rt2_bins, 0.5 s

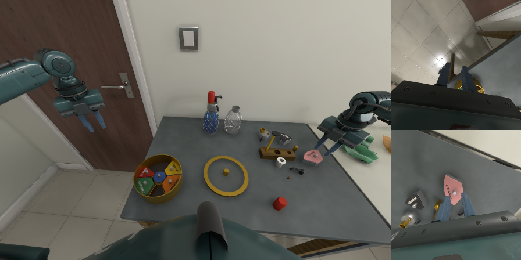R 489 -459 795, 0 0 -100, -85 -52 -1, 26. L 451 382 890, 0 0 -100, 59 -81 0, 26. Base. Camera 112 6 1205, 74 6 -67, 8 -100 0

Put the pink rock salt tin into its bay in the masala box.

0 131 131 104 128 128 128 194 128 128 128 128 128 128 194 128 128 128
